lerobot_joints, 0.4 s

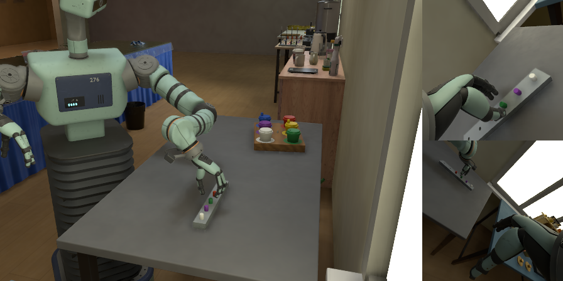R joints 56 72 -22 116 107 -91 43, 511 -238 214, 0 0 -100, 82 57 0, 81, tips 13 -10 103, 18 89 104, 3 90 105. L joints 63 39 -42 86 69 -127 133, 623 236 56, 0 0 -100, -67 -75 0, 29, tips 13 -19 105, 20 -60 106, 5 -60 106. Torso joints 187. Base. Camera 1475 -204 575, -83 43 -35, 46 89 0
{"right_j1.pos": 55.7, "right_j2.pos": 72.4, "right_j3.pos": -21.6, "right_j4.pos": 116.0, "right_j5.pos": 107.2, "right_j6.pos": -91.4, "right_j7.pos": 43.4, "right_grip.pos": 100, "right_thumb_x.pos": 12.7, "right_thumb_y.pos": -10.4, "right_thumb_z.pos": 103.3, "right_index_x.pos": 17.8, "right_index_y.pos": 89.1, "right_index_z.pos": 104.3, "right_middle_x.pos": 3.4, "right_middle_y.pos": 89.7, "right_middle_z.pos": 105.3, "left_j1.pos": 63.1, "left_j2.pos": 39.5, "left_j3.pos": -42.2, "left_j4.pos": 85.6, "left_j5.pos": 69.4, "left_j6.pos": -126.9, "left_j7.pos": 132.5, "left_grip.pos": 36, "left_thumb_x.pos": 13.2, "left_thumb_y.pos": -18.8, "left_thumb_z.pos": 105.1, "left_index_x.pos": 20.3, "left_index_y.pos": -60.4, "left_index_z.pos": 105.7, "left_middle_x.pos": 5.1, "left_middle_y.pos": -60.2, "left_middle_z.pos": 105.5, "t1.pos": 186.7, "forward.pos": 0.0, "left.pos": 0.0, "turn_left.pos": 0.0}

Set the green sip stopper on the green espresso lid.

{"right_j1.pos": 55.7, "right_j2.pos": 72.3, "right_j3.pos": -21.6, "right_j4.pos": 116.0, "right_j5.pos": 107.2, "right_j6.pos": -91.5, "right_j7.pos": 43.4, "right_grip.pos": 100, "right_thumb_x.pos": 12.6, "right_thumb_y.pos": -10.3, "right_thumb_z.pos": 103.3, "right_index_x.pos": 17.8, "right_index_y.pos": 89.0, "right_index_z.pos": 104.3, "right_middle_x.pos": 3.4, "right_middle_y.pos": 89.6, "right_middle_z.pos": 105.3, "left_j1.pos": 62.9, "left_j2.pos": 39.7, "left_j3.pos": -42.1, "left_j4.pos": 85.8, "left_j5.pos": 69.4, "left_j6.pos": -126.8, "left_j7.pos": 132.4, "left_grip.pos": 37, "left_thumb_x.pos": 13.0, "left_thumb_y.pos": -18.8, "left_thumb_z.pos": 105.2, "left_index_x.pos": 20.5, "left_index_y.pos": -60.7, "left_index_z.pos": 105.6, "left_middle_x.pos": 5.0, "left_middle_y.pos": -60.2, "left_middle_z.pos": 105.5, "t1.pos": 186.7, "forward.pos": 0.1, "left.pos": 0.0, "turn_left.pos": 0.0}
